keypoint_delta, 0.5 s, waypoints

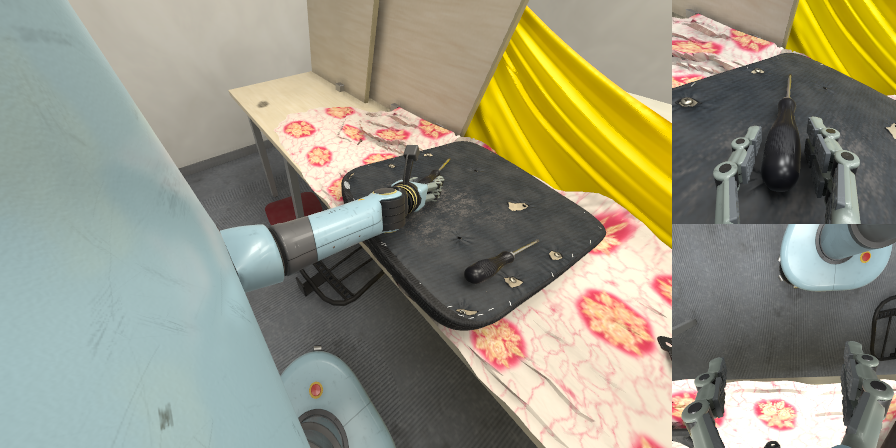R 255 362 -196, 0 100 0, -55 0 83, 104. L 231 386 441, 61 34 72, 79 -24 -56, 47. Camera 1216, 0 78 62, 100 0 0

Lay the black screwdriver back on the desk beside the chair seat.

R500500500 L500502500497501503504499498
